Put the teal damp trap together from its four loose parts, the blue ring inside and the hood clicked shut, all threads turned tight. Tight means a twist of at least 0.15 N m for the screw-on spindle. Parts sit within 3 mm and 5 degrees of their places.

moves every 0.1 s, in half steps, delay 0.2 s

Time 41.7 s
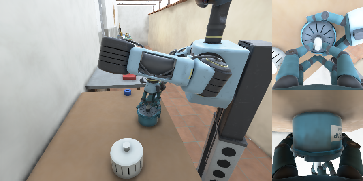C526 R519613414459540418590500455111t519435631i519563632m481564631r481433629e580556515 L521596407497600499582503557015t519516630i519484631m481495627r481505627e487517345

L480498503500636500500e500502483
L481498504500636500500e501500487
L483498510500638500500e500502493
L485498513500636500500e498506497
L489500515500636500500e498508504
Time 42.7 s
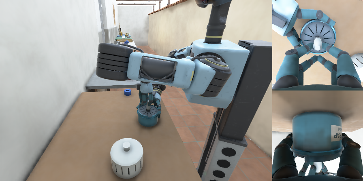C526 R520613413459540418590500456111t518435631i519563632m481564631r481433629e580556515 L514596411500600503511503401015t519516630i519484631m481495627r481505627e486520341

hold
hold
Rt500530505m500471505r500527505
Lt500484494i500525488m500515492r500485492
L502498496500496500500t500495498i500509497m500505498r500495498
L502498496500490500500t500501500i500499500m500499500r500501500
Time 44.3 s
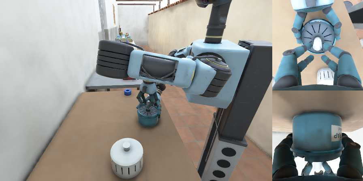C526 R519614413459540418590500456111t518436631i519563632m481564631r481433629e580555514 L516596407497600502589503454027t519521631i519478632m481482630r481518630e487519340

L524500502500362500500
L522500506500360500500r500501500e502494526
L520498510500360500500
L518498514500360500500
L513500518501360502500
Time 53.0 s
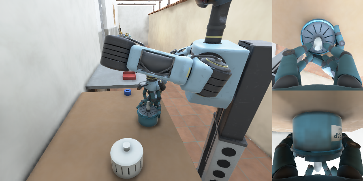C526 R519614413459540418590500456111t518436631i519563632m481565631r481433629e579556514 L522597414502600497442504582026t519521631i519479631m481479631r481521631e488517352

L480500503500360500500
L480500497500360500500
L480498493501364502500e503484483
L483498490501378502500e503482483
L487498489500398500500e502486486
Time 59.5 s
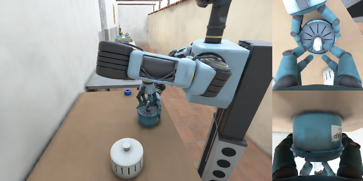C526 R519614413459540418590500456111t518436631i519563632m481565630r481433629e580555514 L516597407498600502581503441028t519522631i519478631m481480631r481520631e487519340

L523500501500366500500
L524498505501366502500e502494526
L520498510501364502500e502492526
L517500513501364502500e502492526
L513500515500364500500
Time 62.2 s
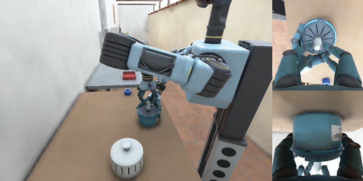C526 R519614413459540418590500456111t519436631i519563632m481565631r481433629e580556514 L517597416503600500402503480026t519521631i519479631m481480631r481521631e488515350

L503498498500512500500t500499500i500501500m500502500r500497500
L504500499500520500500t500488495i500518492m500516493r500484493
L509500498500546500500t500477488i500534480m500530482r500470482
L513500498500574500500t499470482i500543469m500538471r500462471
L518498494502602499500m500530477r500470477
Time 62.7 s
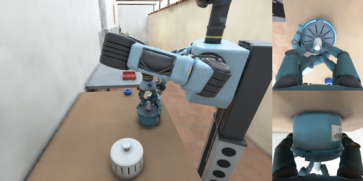C526 R519614413459540418590500456111t519436631i519563632m481565631r481433629e580556515 L518597416503600500401503487018t519517631i519483632m481488630r481512630e488515350

L521498492500622500500i500543469m500530477r500470477
L521498487500632500500t500472484
L518498484500636500500e501502504
L516498481500636500500e499498496
L511498477500638500500e500498493
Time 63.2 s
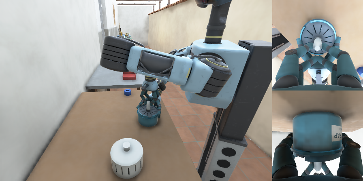C526 R520613413459540418590500456111t519436631i519563632m481565630r481433629e580556515 L521597415502600498419503559015t518515630i519484631m481495627r481505627e487518352

L507498475500638500500
L502498476500638500500
L498498477500636500500
L493498478500636500500
L487498479500636500500e499498471
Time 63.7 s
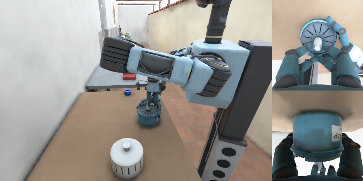C526 R519613413459540418590500456111t519436631i519563632m481565631r481433629e579555514 L523597411499600497511503599015t518515630i519484631m481495627r481505627e487518350

L485498483500638500500e499496471
L482498486500638500500e500498473
L481498491500638500500e499502476
L479498495500636500500e500504480
L478498501500634500500e500504483
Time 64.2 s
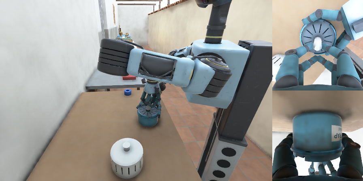C526 R519613413459540418590500456111t519436631i519563632m481565631r481433629e579555514 L520597407497600499592503540015t518515630i519484631m481495627r481505627e487518344

L481498504500626500500e499504486
L485498506500614500500e499502488
L488498507500594500500t500474486i499541472m500527480r500473480
L492498506500572500500t500473485i499542470m500528479r500472479
L495498504500546500500t499472484i499543468m500530477r500470477
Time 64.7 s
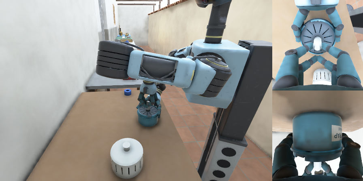C526 R519613414459540418589500455111t519436631i519563632m481565631r481433629e580555515 L516597407498600502584503445015t519515630i519484631m481495627r481505627e486519340

Li499543468
L502498499
hold
hold
hold
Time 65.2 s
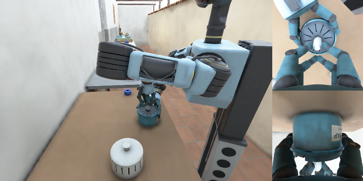C526 R519614414458540418589500455111t519436631i519563632m481564631r481433629e580556515 L515597408498600502561503421015t521515630i519484631m481495627r481505627e486519340

Rt499523505i500465505m500480505r500517505 Lt498478489i500535479m500524484r500476484
R502500499t500508502i500489503m500493502r500505502 L502496499t499492497i500513495m500509496r500491496
R503498500t500499500i500501500m500501500r500499500 L502492499t500501500i500499500m500499500r500501500
R506496505t500497499i500503499m500503500r500497500 L500488497t500503500i500497500m500497500r500503500
R517486527t500495498i500505498m500505499r500495499 L497472490502498499500t500505500i500495500m500495500r500505500
R529472553t500484490i500518489m500517490r500484490 L488458477502494499500t499518500i500484499m500480502r500521502
R542456584502500499500t500482488i500519488m500518488r500484489 L467462445500478500500t499521501i500476499m500472504r500528504
R543450602503504498500t500487491i500515490m500514490r500489492 L443478415498464501500i500483499m500474503r500526503
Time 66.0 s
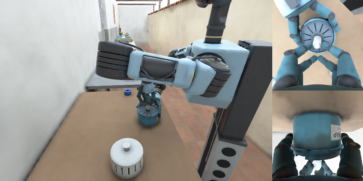C526 R520613415459541418589500455112t519432630i519566631m481568630r481430628e581554515 L514595408498600502561503421022t520518630i519480631m481492627r481508627e487519339

R514458607513516491500i500507495m500506496e581416520 L434494400497452500500t499508500i500491500
R478474598524528485500t500499499m500502499r500499499 L434502400499448498500m500491500r500508500
R459486582529532481500e494418505 L445504411499452498500r500504500
R462492563523528483500e484440499 L461506434497462500500
R474496542516524488500t500498499e488462501 L476504453497474500500
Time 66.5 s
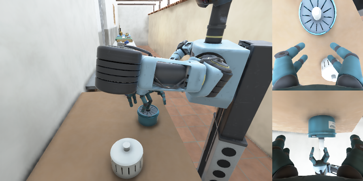C526 R525605437455548425585500448112t519417620i519584620m481584620r481417620e598538521 L503590392498600502580503440062t519539631i519461631m481463631r481536631e492519317

R481498531513520491500r500498499e492480499 L487502465497480500500r500501500
R485498526513518491500 L489500468498482501500
R483498525512518489500 L489502468498482501500
R482498526512518489500 L488502467498484501500
R482500526512516489500 L488502467497484500500
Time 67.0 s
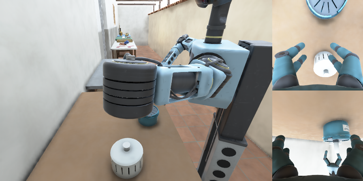C526 R518604447448562441575499434112t519416620i519584620m481585620r481416620e597529521 L497591381499600501591501459062t519539631i519460631m481462631r481538631e498522305

R478500531515520487500e497514502 L485502459499480498500
R465502550523536473500e478514501 L480504428499466498500
R450500574530554460500e449500498 L476506393500454500500
R440500587532564449500 L480508368500450500500
R432500590530568443500 L489508364499456498500
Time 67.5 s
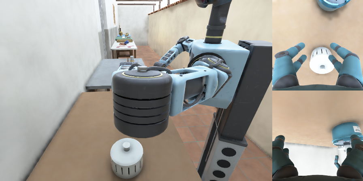C526 R513605455448574457563499423112t519416620i519584620m481585620r481416620e597532521 L493592372500600500596500474062t519539631i519460631m481461631r481538631e504525296

R427504596524568438500 L497508381497470500500
R424506603518568437500 L503504409497484500500
R421508612511564440500 L504502448
R421510612505556446500 L503500478
R431514598501538464500
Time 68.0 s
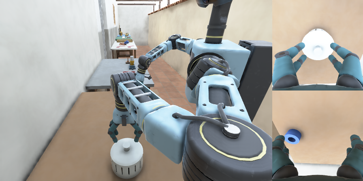C526 R499607476475597495518499402112t519416620i519584620m481585620r481416620e574527517 L490593345500600501600500502062t519539631i519460631m481461631r481538631e529537279

R448518575500520480500
R470512544
hold
R499500506
hold
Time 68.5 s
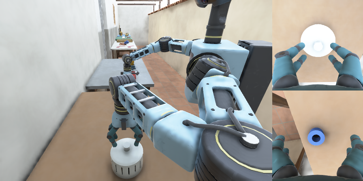C526 R485610496501600500490500400112t519416620i519584620m481585620r481416620e557531507 L490594342500600500600500503062t519539631i519460631m481461631r481538631e532538278

hold
hold
R503502500t500501501i500499500m500499500r500501501
R503514500t500512508i500488508m500488508r500512508
R503530500
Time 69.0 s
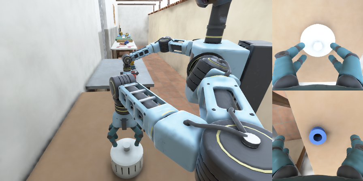C526 R485610496501600500490500400112t519416620i519584620m481585620r481416620e557531507 L490594342500600500600500503062t519539631i519460631m481461631r481538631e532538278

R500544500i500489507m500489507
R502552499t500514505i500487506m500486506r500513506e487522489
R500544500500502503500t500513504i500487504m500486505r500514505e488516491
R503534500i500489503
R503518500t500513501i500488501m500488501r500510501
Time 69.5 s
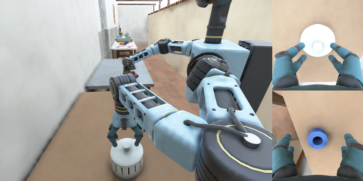C526 R485617497501600500490500400112t519429628i519571628m481572628r481428628e555534506 L491594342500600500600500503062t519539631i519460631m481461631r481538631e532538278

R503508500500500500500t500513500i500487500m500487500r500513500
Rt500512500i500487500m500488500r500512500
Rt500512500i500488500m500488500r500512500
Rt500512500i500487500m500488500r500512500
Rt500512500i500487500m500488500r500512500
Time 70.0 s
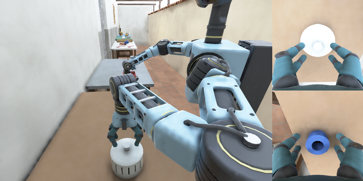C526 R485622496500600500490500401086t519450631i519552631m481552631r481447631e554536505 L491594342500600500600500503062t519539631i519460631m481461631r481538631e532538278

Rt500512500i500488500m500488500r500512500
R503498500t500512500i500488500m500488500r500512500
Rt500512500i500488500m500488500r500512500
Rt500505500i500489500m500488500r500512500
Rt500499500i500495500m500499500r500505500
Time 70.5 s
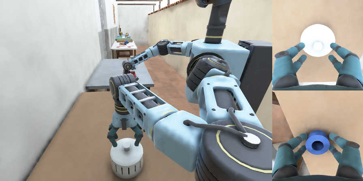C526 R485622496500600500490500401051t519468631i519535631m481536631r481463631e554536505 L491594342500600500600500503062t519539631i519460631m481461631r481538631e532538278

Ri500495500r500505500
Rt500504499i500497499m500496499r500504499
R502494499t500509498i500492498m500489498r500509498
R504466495500496500500t500512497i500485496m500483496r500516496
R508434487500490500500i500484496m500483496r500516496
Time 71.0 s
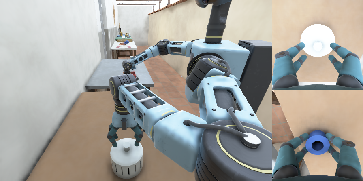C526 R485622496500600500490500401040t519471631i519527631m481532631r481471631e554536505 L490594342500600500600500503062t519539631i519460631m481461631r481538631e532538278

R518408460500478500500m500483496
R531400430500466500500
R542408402500456500500
R548422386500448500500
R552438375499442498500
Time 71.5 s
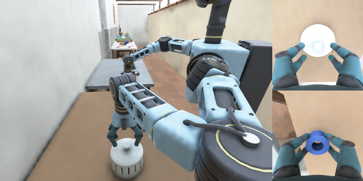C526 R487608490500600500501500400035t519474630i519525631m481530631r481472631e558529508 L490594342500600500600500503062t519539631i519460631m481461631r481538631e532538278

R554448371499438498500
R555456368499436498500
R553460367499436498500e471472471
R555462365499438498500e463474463
R556462367499438498500e461470457
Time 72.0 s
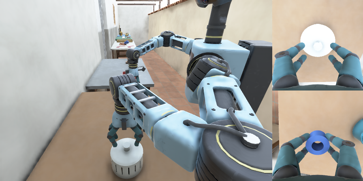C526 R497594464499600501543501410035t519474630i519525631m481530631r481472631e558521507 L490594342500600500600500503062t519539631i519460631m481461631r481538631e532538278

R558464366499442498500e456474450
R558464366499446498500
R557470364499454498500
R556476370497462500500
R549490387497474500500
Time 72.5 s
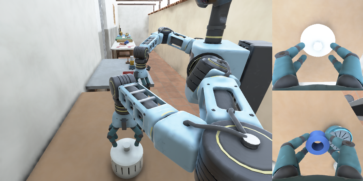C526 R509586434499600501578501438035t519474630i519525631m481530631r481472631e550514497 L490594342500600500600500503062t519539631i519460631m481461631r481538631e532538278

R539502414
R524508448
hold
hold
hold
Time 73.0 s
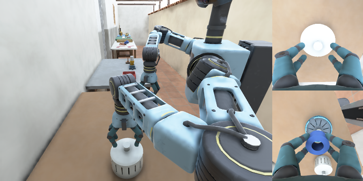C526 R518584412499600501588501453035t519474630i519525631m481530631r481472631e540512483 L490594342500600500600500503062t519539631i519460631m481461631r481538631e532538278

hold
R504510505
R504522509499500498500
R504540509
R503552508
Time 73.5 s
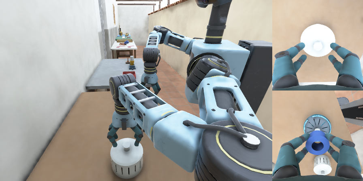C526 R518585411500600500588500453035t519474630i519525631m481530631r481472631e540513483 L490594342500600500600500503062t519539631i519460631m481461631r481538631e532538278

R502560503
R504560502
R503552500
R503542500
R503530500
